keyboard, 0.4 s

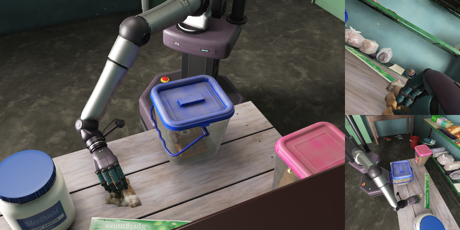R -151 913 623, 40 79 -47, 30 -60 -75, 12, tips 15 33 123, 21 60 125, 4 60 125, -12 61 122, -27 63 109. Camera 935, 1 69 72, 100 -1 0

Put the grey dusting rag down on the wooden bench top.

> r8 z24 thumb 0 -9 0 index 0 6 0 middle 0 7 0 ring 0 7 0 little 0 6 0
